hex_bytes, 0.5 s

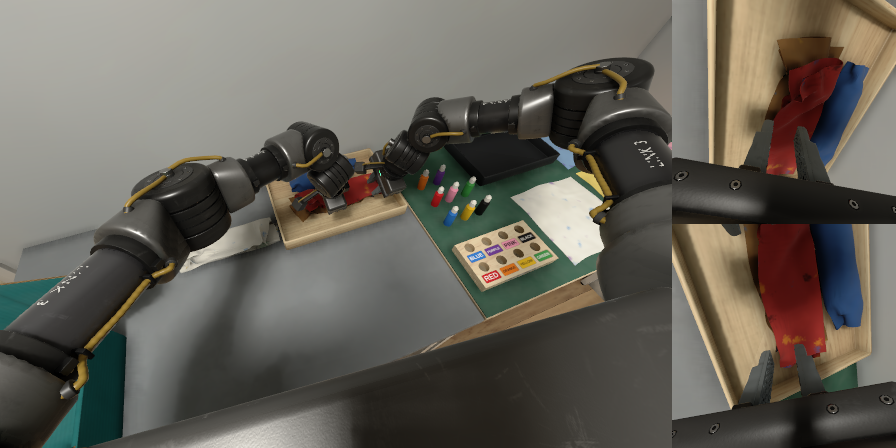R 108 593 546, -22 90 37, -34 -43 84, 26. L -18 592 499, -3 89 45, -34 -43 84, 26. Base. Head -14 55. Camera 674, 0 82 57, 100 0 0

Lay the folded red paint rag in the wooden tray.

8107EC724800800800C427DF7E9724800800800C42800800800800800
